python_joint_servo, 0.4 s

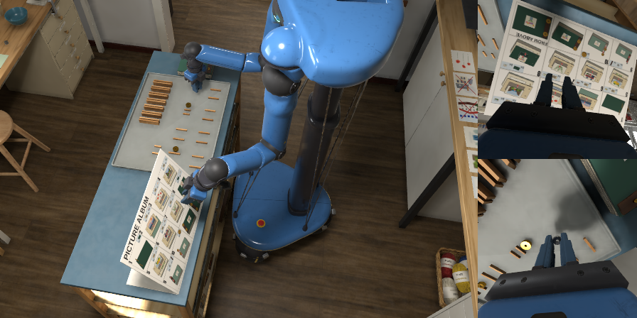R joints 1 -2 105 0 -103 -145, 420 -222 52, 0 0 -100, -60 -80 0, 16. L joints 49 -6 133 23 -106 -39, 371 423 210, 50 0 -87, 0 100 0, 22. Torso joints 802. Base. Camera 155 1089 1510, 3 -54 -84, -100 -6 1
right.servo_j([0.020, -0.041, 1.835, -0.001, -1.792, -2.524])
right.gripper.move(0.016)
left.servo_j([0.856, -0.104, 2.325, 0.402, -1.842, -0.676])
left.gripper.move(0.022)
torso.move(0.802)
base.move(0.000, 0.000, 0.000)

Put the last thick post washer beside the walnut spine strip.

right.servo_j([0.266, -0.078, 1.966, -0.001, -1.890, -2.662])
right.gripper.move(0.012)
